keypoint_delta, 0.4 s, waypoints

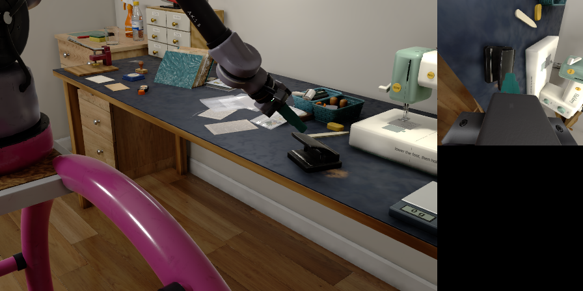R 207 406 1099, 67 71 23, 67 -71 24, 0. Camera 510, 0 38 92, 100 0 0

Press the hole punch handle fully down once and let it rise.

R495490498499502499505496501
